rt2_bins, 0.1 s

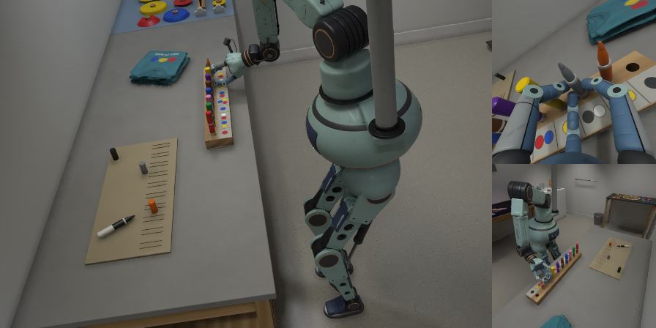R 390 -418 848, 91 -13 -39, -40 -50 -77, 15, tips 0 -15 145, 18 11 146, -10 3 144. Base. Camera 226 1161 1720, 4 -77 -64, -99 5 -13

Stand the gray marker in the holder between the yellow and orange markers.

0 128 128 129 128 128 128 234 128 127 129 133 130 130 126 126 128 128 128 128
